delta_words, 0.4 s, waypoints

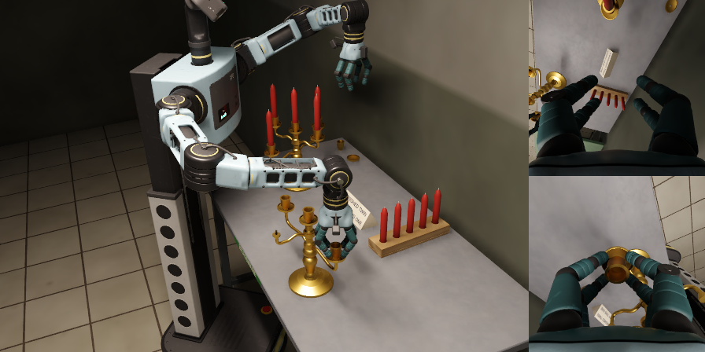R 122 854 1106, 0 100 1, -100 0 9, 22, tips 18 -19 131, 19 19 131, -19 19 131, -19 -19 131. L 239 618 1645, 0 100 0, 74 0 67, 50, tips 19 33 131, 19 -33 131, -19 -33 131, -19 33 131. Base. Camera 1828, -3 50 87, 100 7 0

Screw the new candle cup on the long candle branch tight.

R right 0 cw 1 close 12t500506500i500495500m500495500r500505500 L away 1 ccw 1 open 1t500501500i500500500m500500500r500500500 B500500499
